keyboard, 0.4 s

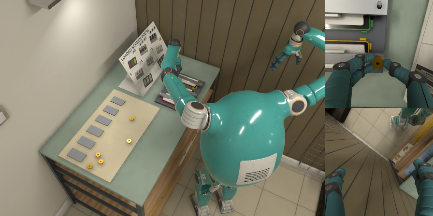R 666 1109 1167, 0 100 0, -97 0 -23, 126, tips 0 -75 146, 12 74 147, -12 74 147. L 79 1402 1404, 0 100 0, -88 0 48, 14, tips 0 16 144, 12 -15 146, -12 -16 146. Base. Camera 2262, 0 79 62, 100 0 0

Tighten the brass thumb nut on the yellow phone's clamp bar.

L> d1 w1 e43 x14 thumb 0 4 3 index 0 -3 2 middle 0 -3 1
